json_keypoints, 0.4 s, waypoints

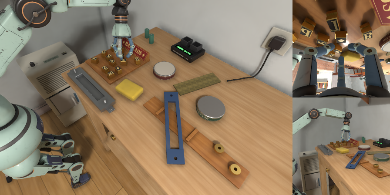R 566 -63 1062, -26 -33 -91, 38 -90 22, 40, tips 0 -28 146, 24 14 146, -24 14 146. Base. Camera 270 -696 1577, 36 52 -78, 82 -57 0
{"arm": {"points": [597.2, -23.4, 1170.9, 554.4, -36.1, 1055.5, 577.0, -89.8, 1068.5], "thumb": [0.0, -28.2, 146.4], "index": [23.9, 14.1, 146.5], "middle": [-23.9, 14.1, 146.5]}, "base": [0.0, 0.0, 0.000]}

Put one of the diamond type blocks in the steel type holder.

{"arm": {"points": [595.0, -23.1, 1140.4, 552.3, -37.8, 1025.2, 578.0, -90.5, 1038.0], "index": [24.1, 14.4, 146.6], "middle": [-24.2, 14.3, 146.6]}}
